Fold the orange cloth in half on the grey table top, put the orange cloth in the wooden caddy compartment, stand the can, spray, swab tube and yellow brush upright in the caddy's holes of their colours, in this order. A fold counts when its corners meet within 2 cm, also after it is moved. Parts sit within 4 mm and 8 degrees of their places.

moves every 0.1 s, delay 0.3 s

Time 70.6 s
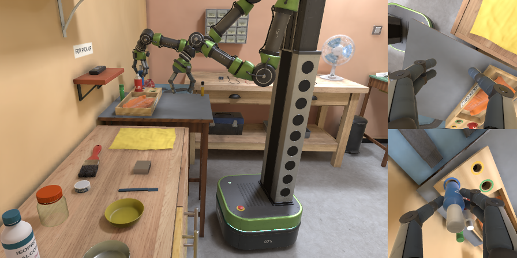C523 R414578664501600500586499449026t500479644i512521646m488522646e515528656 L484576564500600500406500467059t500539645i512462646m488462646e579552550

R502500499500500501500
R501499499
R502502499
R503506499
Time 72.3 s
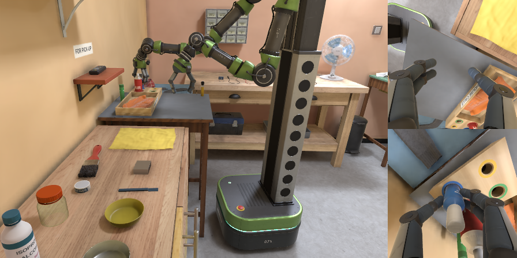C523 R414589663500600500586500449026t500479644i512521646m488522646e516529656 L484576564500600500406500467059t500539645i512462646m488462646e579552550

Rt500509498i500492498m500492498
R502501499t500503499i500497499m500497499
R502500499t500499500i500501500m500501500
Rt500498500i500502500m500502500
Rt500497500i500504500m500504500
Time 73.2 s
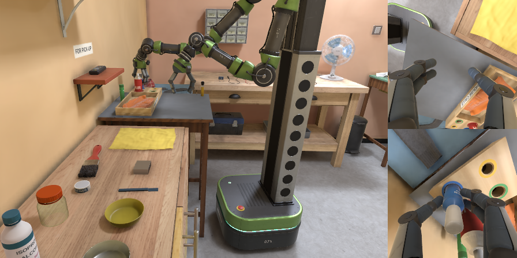C523 R414589663500600500586500449032t500475645i512524646m488525646e516529656 L484576564500600500406500467059t500539645i512462646m488462646e579552550

R501441499
R499430494498502502500
R495430486496506504500
R486448469491515511500
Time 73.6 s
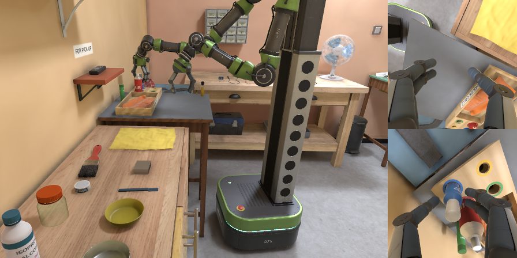C523 R414580664500600500586500449049t500466645i512532647m488532646e516529656 L484576564500600500406500467059t500539645i512462646m488462646e579552550

R477470451485523517500
R471490438481529521500
R468497432479532524500
R468502432479533524500
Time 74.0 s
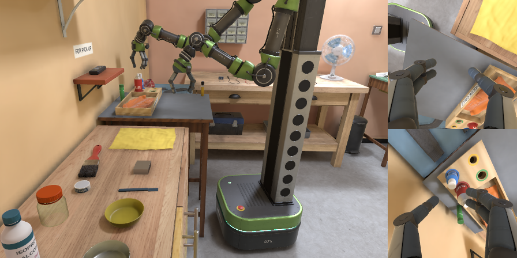C523 R411560658492600494581503441049t500466646i512533647m488532646e514527653 L484576564500600500406500467059t500539645i512462646m488462646e579552550

R470509435480531524500
R478527451485523518500
R486543469491514512500
R495547486495507505500
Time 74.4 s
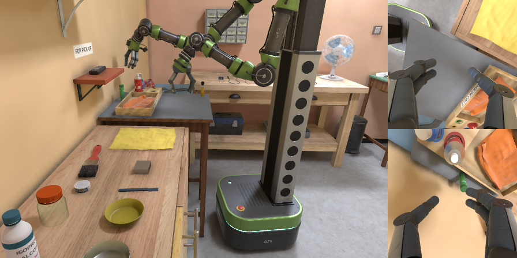C523 R400559635462590480553504415049t500466646i512533647m488532646e514526644 L484576564500600500406500467059t500539645i512462646m488462646e579552550

R499539495
R501523499499501501500
hold
hold
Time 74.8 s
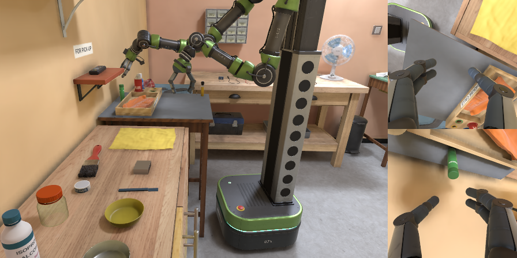C523 R394572625447582479538500407049t500466646i512533647m488532646e515526641 L484576564500600500406500467059t500539645i512462646m488462646e579552550

hold
hold
hold
R501508501t500508500i500492500m500492500
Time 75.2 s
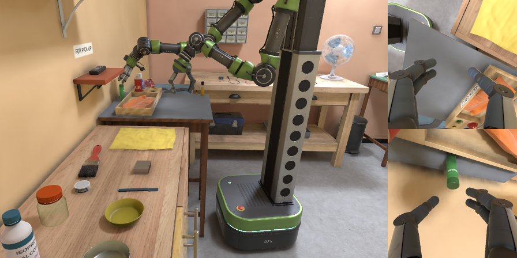C523 R394576625447582479537500407049t500466646i512533647m488532646e515526641 L484576564500600500406500467059t500539645i512462646m488462646e579552550

R501517501t500512500i500488500m500489500
R502530501t500512500i500488500m500489500
R501535500t500511500i500489500m500489500
R502534500t500504499i500497499m500497500
R502527500t500503500i500497500m500498500
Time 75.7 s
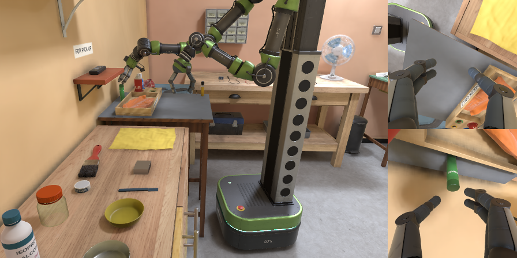C523 R394580625447582479537500407034t500474646i512525647m488525646e514526641 L484576564500600500406500467059t500539645i512462646m488462646e579552550

R502516500t500503499i500498499m500499500
R502507500t500509497i500493498m500494498
R501501500t500514495i500489497m500490497
Rt500514494i500488496m500490496
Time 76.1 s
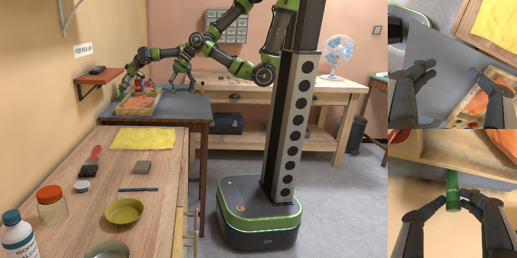C523 R395590625447582479537500407022t500480645i512520646m488520646e513524640 L484576564500600500406500467059t500539645i512462646m488462646e579552550

Rt500513495m500490497
Ri500488496
hold
hold
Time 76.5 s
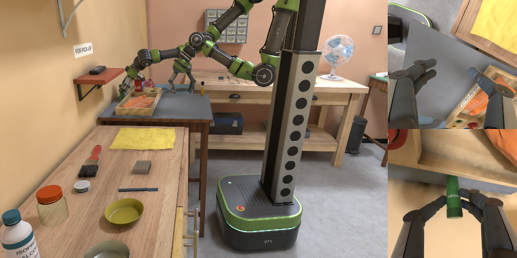C523 R395591625447582479537500407018t500483644i512519646m488518646e512523640 L484576564500600500406500467059t500539645i512462646m488462646e579552550

hold
R502498500
R501488500
R502475500
R502454500
R507441501
R525444504
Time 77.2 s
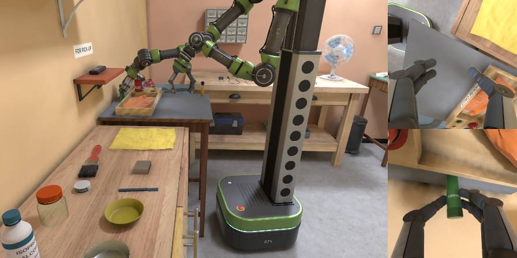C523 R395590625447582479537500407018t500483644i512519646m488518646e513524640 L484576564500600500406500467059t500539645i512462646m488462646e579552550

R546456509
R565476517
R572488525
R573496536
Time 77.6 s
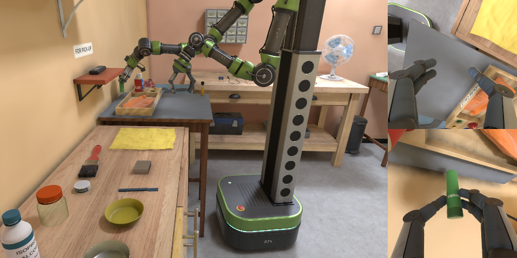C523 R398573625447582479537500407018t500483644i512519646m488518646e521532642 L484576564500600500406500467059t500539645i512462646m488462646e579552550

R568501544
R559510548
R547519545
R531526532
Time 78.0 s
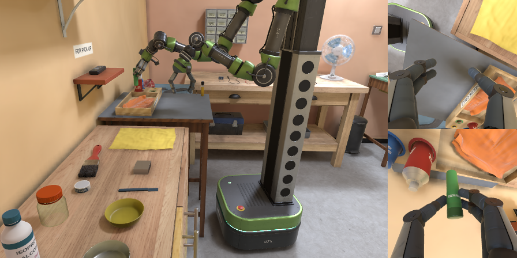C523 R421568634447582479537500407018t500483644i512519646m488518646e542545649 L484576564500600500406500467059t500539645i512462646m488462646e579552550

R517527518
R507520506
hold
R501503500
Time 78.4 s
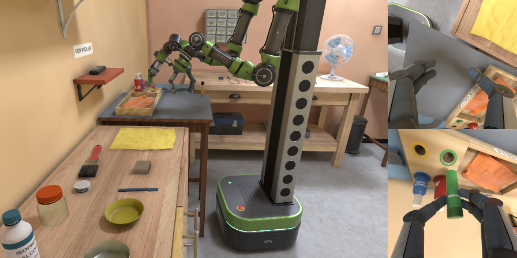C523 R435574647447582478538500407018t500483644i512519646m488518646e556550654 L484576564500600500406500467059t500539645i512462646m488462646e579552550

hold
hold
hold
R502504499
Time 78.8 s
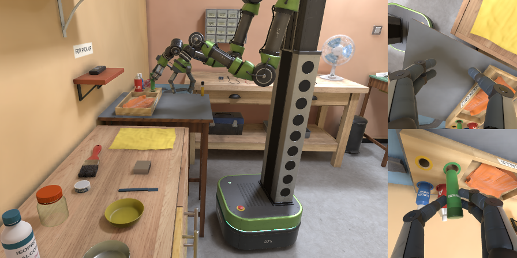C523 R436578648447582479537500407018t500483644i512519646m488518646e557550654 L484576564500600500406500467059t500539645i512462646m488462646e579552550

R502509498
R503516498
R502519499
R502521500
R501520500
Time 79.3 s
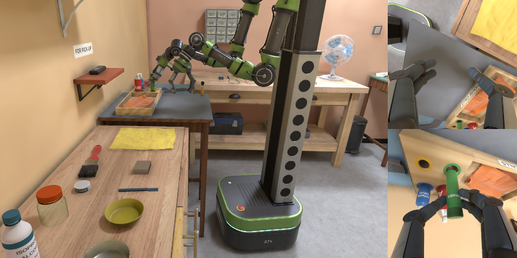C523 R436580648447582479537500407018t500483644i512519646m488518646e557550654 L484576564500600500406500467059t500539645i512462646m488462646e579552550

R501514500t500511496i500487496
hold
hold
hold
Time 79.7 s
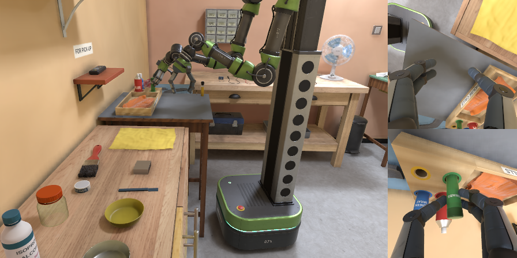C523 R437587648447582479537500407018t500483644i512519646m488518646e558551654 L484576564500600500406500467059t500539645i512462646m488462646e579552550

Rt500509497i500491497m500493498
R501498500t500503499i500497499m500497499
Rt500499500i500501500m500501500
Rt500498500i500502500m500502500
Rt500497500i500503500m500504500
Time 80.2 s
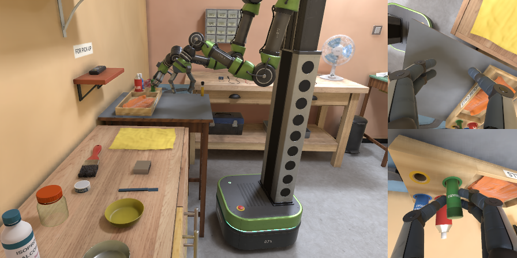C523 R437588648447582479537500407018t500483645i512519646m488518646e558551654 L484576564500600500406500467059t500539645i512462646m488462646e579552550

R502497500t500496500i500504500m500504500
R506491500501499499500t500490500i500508500m500509500
R514484502502498497500
R530480504504496494500
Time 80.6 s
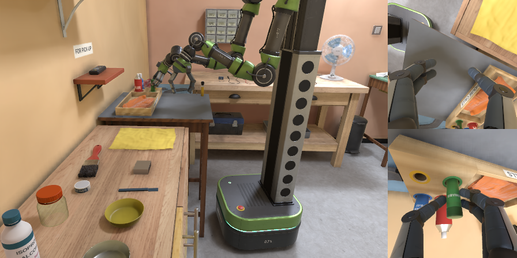C523 R437588648447582479537500407025t500479645i512522646m488521646e558551654 L484576564500600500406500467059t500539645i512462646m488462646e579552550

R546481507505493491500
R560485510507491488500
R568488511508490487500
R571490512509490486500t500499500
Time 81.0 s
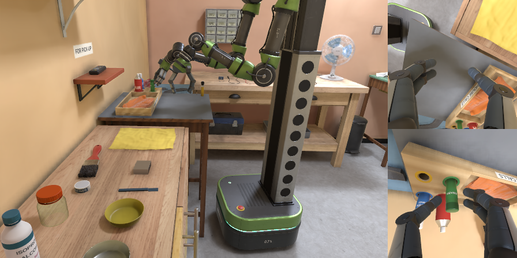C523 R444583649452585480541501409040t500471645i512528646m488528646e563552655 L484576564500600500406500467059t500539645i512462646m488462646e579552550

R573492511510489485500
R573493511510489485500
R573493511510489485500
R573493511509489485500
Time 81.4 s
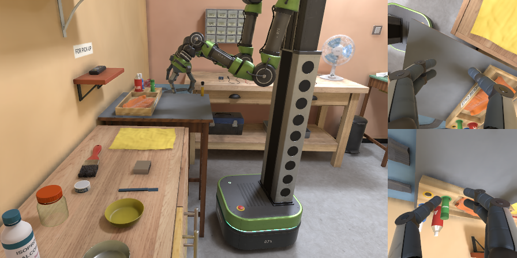C523 R467579653468593484551503414041t500470645i512529646m488529646e576553656 L484576564500600500406500467059t500539645i512462646m488462646e579552550

R572493512509489485500
R569495511509490486500
R564498510509491487500
R550502508507493490500
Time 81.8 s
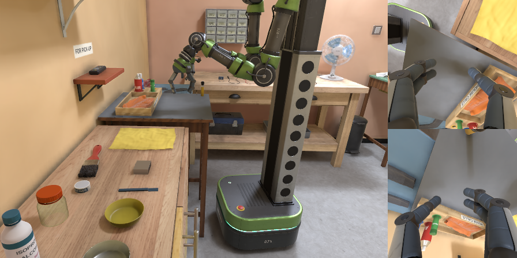C523 R492577657485599491562502422042t500470645i512529646m488529646e591552658 L484576564500600500406500467059t500539645i512462646m488462646e579552550

R535506505505495492500
R519506503
hold
hold
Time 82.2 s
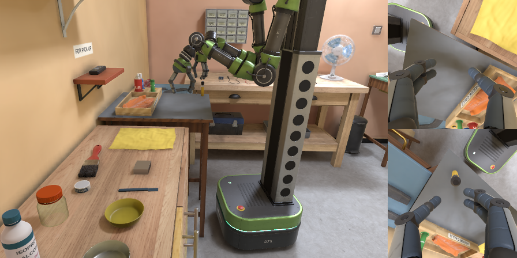C523 R510577660498600499569501428042t500470645i512529646m488529646e604550661 L484576564500600500406500467059t500539645i512462646m488462646e579552550

hold
hold
R502499504
R502499507
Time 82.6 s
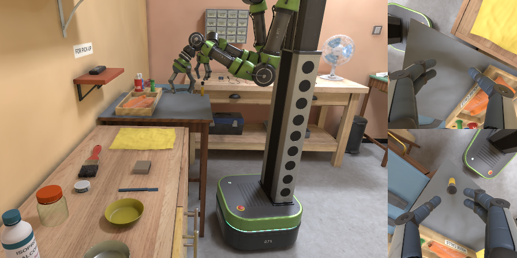C523 R512578661500600500570500428042t500470645i512529646m488529646e605549661 L484576564500600500406500467059t500539645i512462646m488462646e579552550

R502499507
hold
hold
hold
R501509500t500503500i500496500m500497500
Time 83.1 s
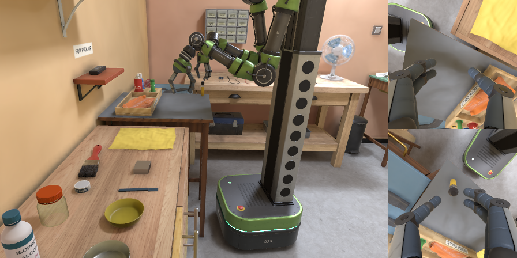C523 R512578663500600500570500428042t500470645i512529646m488529646e606549660 L484576564500600500406500467059t500539645i512462646m488462646e579552550

R501520500t500511500i500489500m500489500
R501534500i500489500
R501541500t500511500i500488500m500489500
R501539500t500500501i500499500m500499500
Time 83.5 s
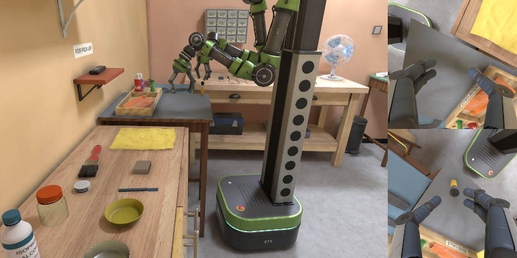C523 R512581663500600500570500428036t500473645i512526646m488526646e607549660 L484576564500600500406500467059t500539645i512462646m488462646e579552550

R501531500t500505499i500496499m500496499
R501518500t500504500i500496500m500496500
Rm500496500
Rt500503501m500497501
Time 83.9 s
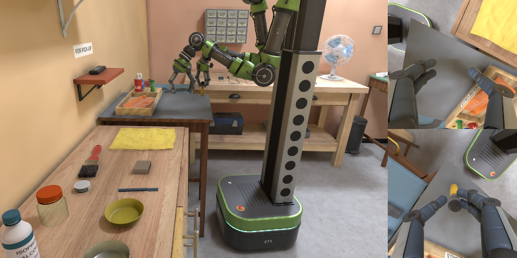C523 R512593663500600500570500428020t500481645i512517646m488518646e609548660 L484576564500600500406500467059t500539645i512462646m488462646e579552550

Rt500502499i500498499m500498499
Rt500508497i500494498m500494498
Rt500512494i500491496m500491496
Rt500511495m500492497
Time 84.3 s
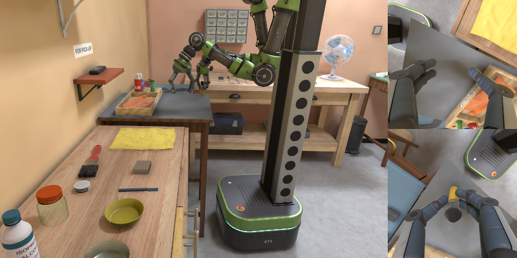C523 R512595663500600500570500428012t500485645i512514647m488515647e610548661 L484576564500600500406500467059t500539645i512462646m488462646e579552550

R500498500m500491497
R496491500500499500500t500511496i500490496m500490496
R489484500
R472478500
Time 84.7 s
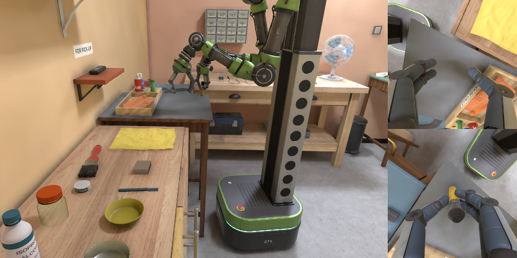C523 R512596663500600500570500428008t500487644i512513646m488514646e610548661 L484576564500600500406500467059t500539645i512462646m488462646e579552550

R455477500500499500500
R440480501500498500500
R431484501500497500500
R427487501
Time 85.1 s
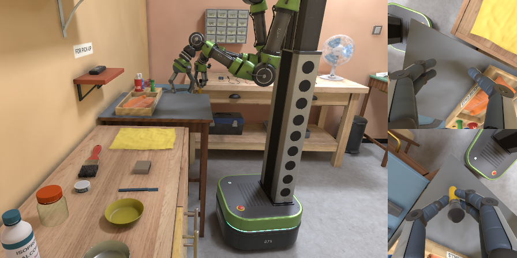C523 R505590663500600500571500429008t500488644i512512646m488514646e601550659 L484576564500600500406500467059t500539645i512462646m488462646e579552550

R426488501500497500500
R426488501
R426488501500497501500
R426488501
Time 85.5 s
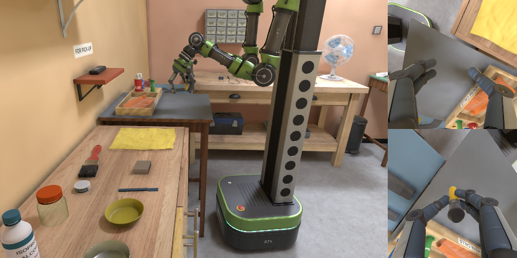C523 R481585663501600500573500431008t500488644i512512646m488514646e576553656 L484576564500600500406500467059t500539645i512462646m488462646e579552550

R427489501500497501500t500510496
R430491500
R436494500500498501500
R450500500
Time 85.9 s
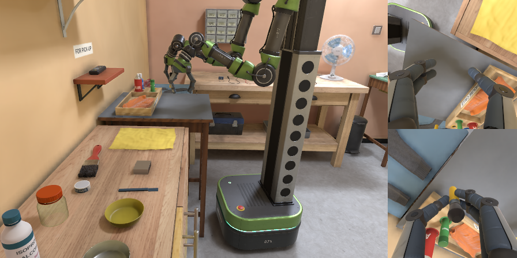C523 R456582664501600500575499433008t500488644i512512646m488514646e552549655 L484576564500600500406500467059t500539645i512462646m488462646e579552550

R466504501500499501500
R483505500
R493502500
R499500500
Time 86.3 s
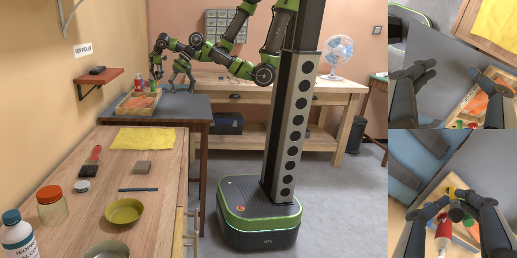C523 R437582664501600500576499435008t500488644i512512646m488514646e535542655 L484576564500600500406500467059t500539645i512462646m488462646e579552550

hold
hold
R502504499
R503509498
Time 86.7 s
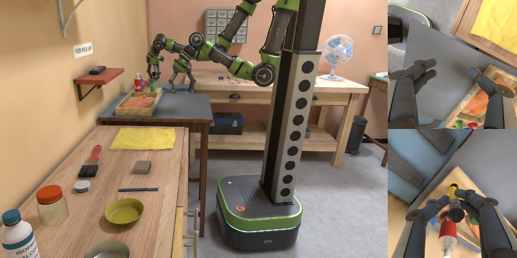C523 R435582664500600500576500435008t500488644i512512646m488514646e534541655 L484576564500600500406500467059t500539645i512462646m488462646e579552550

R503516498
R503519498
R502521499
R501520499
R501514500
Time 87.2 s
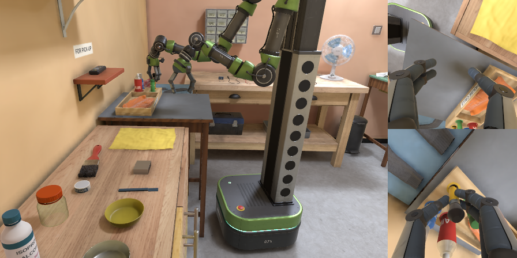C523 R435586663500600500576500435008t500488644i512512646m488514646e535542655 L484576564500600500406500467059t500539645i512462646m488462646e579552550

hold
hold
hold
hold
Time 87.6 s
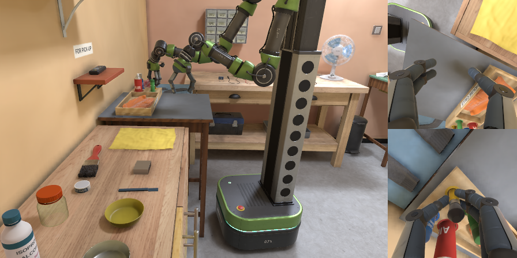C523 R436592663500600500576500435008t500488644i512512646m488514646e535542655 L484576564500600500406500467059t500539645i512462646m488462646e579552550

R501501499
R501502499
hold
hold
Rt500507497i500493497m500492497
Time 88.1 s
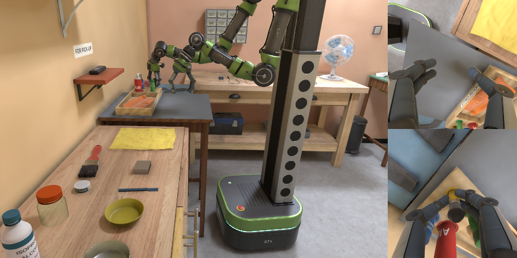C523 R436593663500600500576500435008t500488644i512512646m488514646e535542655 L484576564500600500406500467059t500539645i512462646m488462646e579552550

R501500500t500502499i500498499m500497499
Rt500499500i500501500m500501500
Rt500498500i500502500m500502500
Rt500497500i500504500m500504500
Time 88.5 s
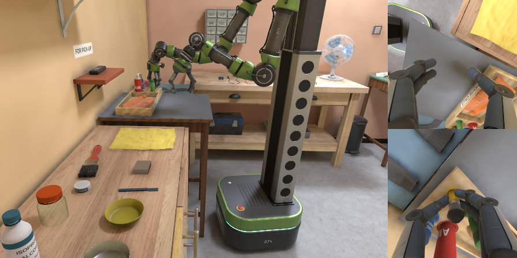C523 R436593663500600500576500435009t500487644i512512646m488513646e535542655 L484576564500600500406500467059t500539645i512462646m488462646e579552550

R502498501t500496500i500505500m500505500
R506492504t500487501i500515501m500514501
R511485509t500485501i500515501m500514501
R522477518
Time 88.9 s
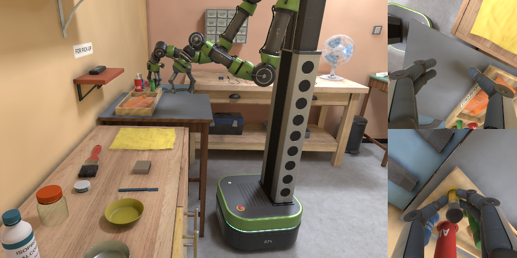C523 R436593663500600500576500435016t500484644i512516646m488517646e535542655 L484576564500600500406500467059t500539645i512462646m488462646e579552550

R532472524
R541465516
R545461501
R541461481t500499500
